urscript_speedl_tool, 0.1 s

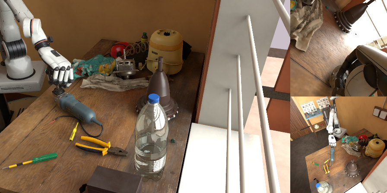R -378 687 1054, -10 96 -27, 95 1 -32, 0, tips 24 56 154, 26 77 157, 9 63 90, -14 58 81, -31 59 73. Base. Camera 1511, 2 56 83, 100 -3 0

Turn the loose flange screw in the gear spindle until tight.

speedl(in_tool([-0.011, 0.003, -0.009, 0.00, 0.00, 0.00]), a=5)
rq_move(255)
set_thumb([0.000, 0.000, 0.000])
set_index([0.000, 0.000, 0.000])
set_middle([0.000, 0.000, 0.000])
set_ring([0.000, 0.000, 0.000])
set_little([0.000, 0.000, 0.000])
set_base([0.000, 0.000, 0.00])
